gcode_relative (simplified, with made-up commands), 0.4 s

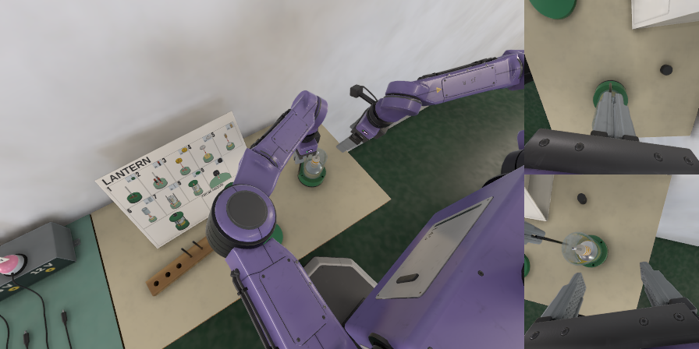R 414 -246 214, 33 7 -94, 21 -98 0, 82. L 481 -100 176, 0 0 -100, 90 -43 -1, 4. Base. Camera 249 238 814, 37 -30 -88, -67 -74 -3

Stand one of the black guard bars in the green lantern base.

T2 G91 G1 X-1.7 Y-5.7 Z-4.3 A0.0 B0.0 C0.0 S0.0
